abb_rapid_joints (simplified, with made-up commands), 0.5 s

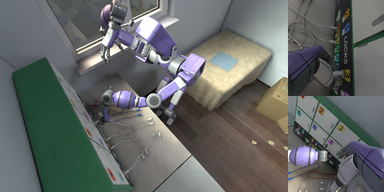R joints 169 42 -69 100 -78 115 -118, 391 -154 489, 0 0 -100, 100 0 0, 96, tips 15 -12 123, 21 106 124, 4 106 125, -13 107 122. L joints 109 -10 -69 54 34 -83 173, 698 -137 123, 67 -53 -51, -7 -74 67, 13, tips 15 -27 124, 15 -67 125, 6 -44 73, -10 -40 67. Torso joints 342. Base. Camera 717 407 1006, -36 -41 -84, -66 75 -7
T_ROB_R: MoveAbsJ [168.7,42.3,-69.2,99.9,-77.6,115.2,-118.3], v10, fine, tool0;
T_ROB_R: g_MoveTo 96.0;
T_ROB_R: Set_thumb [14.9,-12.0,123.1];
T_ROB_R: Set_index [21.1,105.6,124.2];
T_ROB_R: Set_middle [3.9,106.3,125.3];
T_ROB_R: Set_ring [-12.5,106.7,121.6];
T_ROB_L: MoveAbsJ [108.8,-9.7,-68.5,54.0,34.1,-82.6,172.9], v10, fine, tool0;
T_ROB_L: g_MoveTo 12.9;
T_ROB_L: Set_thumb [15.3,-27.3,124.1];
T_ROB_L: Set_index [15.1,-66.7,125.2];
T_ROB_L: Set_middle [6.4,-43.8,73.1];
T_ROB_L: Set_ring [-9.9,-40.0,66.7];
Set_torso [342.0];
Set_base [0.0,0.0,0.0];

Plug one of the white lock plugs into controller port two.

T_ROB_R: MoveAbsJ [168.8,42.2,-69.2,99.8,-77.6,115.2,-118.3], v10, fine, tool0;
T_ROB_L: MoveAbsJ [110.8,2.4,-69.5,79.1,39.0,-96.2,169.3], v300, fine, tool0;
T_ROB_L: g_MoveTo 13.0;
T_ROB_L: Set_thumb [15.6,-26.4,124.4];
T_ROB_L: Set_index [14.9,-66.2,125.1];
T_ROB_L: Set_middle [6.3,-43.8,74.3];
Set_base [0.0,0.2,0.0];
